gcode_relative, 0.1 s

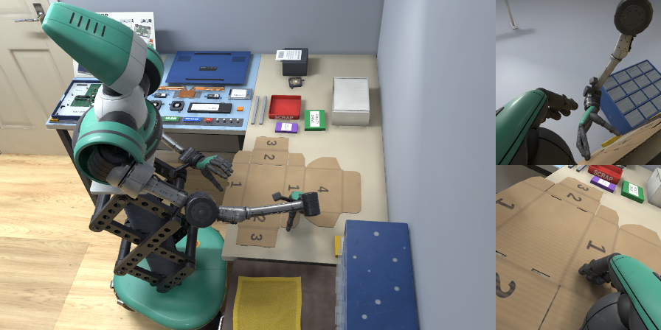R 526 -138 823, -31 0 -95, 12 99 -4, 96, tips 15 -12 123, 21 106 124, 4 106 125, -11 107 122, -28 104 102. L 291 5 845, 67 -64 -38, -28 26 -92, 96, tips 15 12 123, 21 -106 124, 4 -106 126, -13 -107 122, -28 -104 102. Base. Camera 505 -1159 2170, -7 68 -73, 100 1 -9

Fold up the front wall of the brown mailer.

T1 M100 (ring) -1.4 0.0 -0.1
T2 G91 G1 X0.2 Y0.4 Z-0.3
